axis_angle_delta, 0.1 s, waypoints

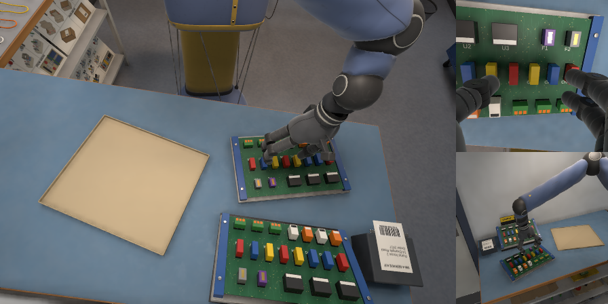R 744 126 101, 1 -16 -99, 0 -99 16, 80, tips 0 -52 177, 15 50 178, -15 50 178. Camera 986 -111 657, -42 13 -90, 12 99 9

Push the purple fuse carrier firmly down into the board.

position: 1.3 -1.9 0.5; gripper: 8.1; thumb: 0.0 0.0 0.0; index: 0.0 0.0 0.0; middle: 0.0 -0.1 0.0
